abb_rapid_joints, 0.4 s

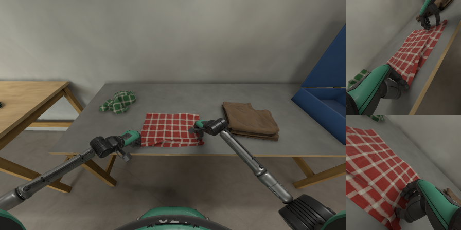R joints 18 27 -30 100 17 -64 24, 503 -147 16, 0 0 -100, 98 17 0, 33, tips 15 23 125, 21 71 125, 4 70 125, -13 71 122, -28 73 109. L joints 7 56 -36 113 34 -35 18, 435 187 17, 15 -8 -98, -86 48 -17, 0, tips 13 -49 121, 21 -45 124, 6 -51 126, -13 -47 122, -28 -49 109. Torso joints 319. Base. Head 0 42. Camera 106 0 578, 71 0 -71, 0 -100 0
T_ROB_R: MoveAbsJ [17.7,27.2,-30.5,100.1,16.8,-64.1,24.4], vmax, fine, tool0;
T_ROB_R: g_MoveTo 32.6;
T_ROB_R: Set_thumb [14.9,22.8,124.6];
T_ROB_R: Set_index [21.5,70.6,125.2];
T_ROB_R: Set_middle [4.1,70.3,124.9];
T_ROB_R: Set_ring [-12.6,71.3,121.8];
T_ROB_R: Set_little [-27.9,73.4,109.2];
T_ROB_L: MoveAbsJ [7.5,55.8,-35.6,113.1,33.5,-34.6,17.6], vmax, fine, tool0;
T_ROB_L: g_MoveTo 0.0;
T_ROB_L: Set_thumb [13.1,-49.0,121.4];
T_ROB_L: Set_index [21.2,-45.4,124.0];
T_ROB_L: Set_middle [5.8,-50.8,126.3];
T_ROB_L: Set_ring [-12.7,-47.1,122.0];
T_ROB_L: Set_little [-27.8,-48.8,109.1];
Set_torso [318.8];
Set_base [0.0,0.0,0.0];
Set_head [0.1,42.0];

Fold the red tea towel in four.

T_ROB_R: MoveAbsJ [17.1,27.4,-30.5,100.1,16.6,-63.7,24.5], vmax, fine, tool0;
T_ROB_R: g_MoveTo 43.5;
T_ROB_R: Set_thumb [14.9,17.9,124.4];
T_ROB_R: Set_index [20.5,75.2,125.1];
T_ROB_R: Set_middle [4.1,76.0,125.7];
T_ROB_R: Set_ring [-12.6,74.3,121.8];
T_ROB_R: Set_little [-27.9,76.5,109.2];
T_ROB_L: MoveAbsJ [7.7,55.7,-35.8,112.6,33.7,-34.6,17.4], vmax, fine, tool0;
T_ROB_L: Set_thumb [19.9,-78.1,103.7];
T_ROB_L: Set_index [18.6,-27.9,114.6];
T_ROB_L: Set_middle [5.3,-38.0,119.8];
T_ROB_L: Set_ring [-12.7,-47.0,122.0];
T_ROB_L: Set_little [-27.8,-48.7,109.1];
Set_base [-0.2,0.0,0.0];
Set_head [-0.1,42.0];
